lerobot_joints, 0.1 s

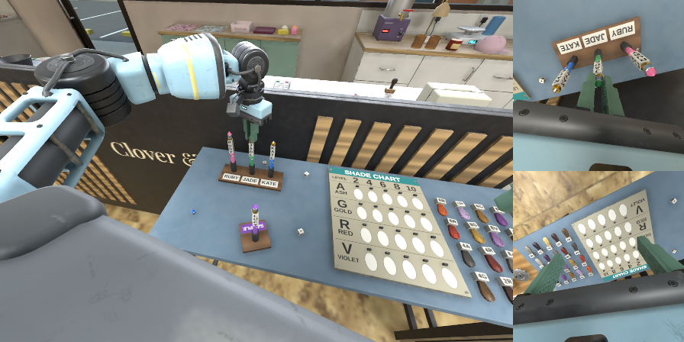R joints 130 58 -84 114 -69 107 -120, 399 -280 1180, 0 0 -100, 0 100 0, 110. L joints 116 34 -97 77 -84 88 -155, 577 227 1030, 0 0 -100, 31 95 0, 12. Torso joints 468. Base. Head 22 47. Camera 146 30 1387, 63 26 -73, 38 -92 0
{"right_j1.pos": 130.2, "right_j2.pos": 57.5, "right_j3.pos": -83.9, "right_j4.pos": 113.7, "right_j5.pos": -69.0, "right_j6.pos": 107.3, "right_j7.pos": -120.0, "right_grip.pos": 100, "left_j1.pos": 115.7, "left_j2.pos": 34.1, "left_j3.pos": -96.9, "left_j4.pos": 77.3, "left_j5.pos": -83.5, "left_j6.pos": 88.4, "left_j7.pos": -155.1, "left_grip.pos": 11, "t1.pos": 468.5, "forward.pos": 0.0, "left.pos": 0.0, "turn_left.pos": 0.0, "pan.pos": 22.4, "tilt.pos": 47.3}

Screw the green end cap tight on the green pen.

{"right_j1.pos": 130.3, "right_j2.pos": 57.5, "right_j3.pos": -83.9, "right_j4.pos": 113.7, "right_j5.pos": -69.0, "right_j6.pos": 107.3, "right_j7.pos": -119.9, "right_grip.pos": 100, "left_j1.pos": 116.2, "left_j2.pos": 34.1, "left_j3.pos": -97.7, "left_j4.pos": 77.4, "left_j5.pos": -83.1, "left_j6.pos": 88.0, "left_j7.pos": -149.5, "left_grip.pos": 8, "t1.pos": 468.2, "forward.pos": 0.0, "left.pos": 0.0, "turn_left.pos": 0.0, "pan.pos": 22.4, "tilt.pos": 47.2}
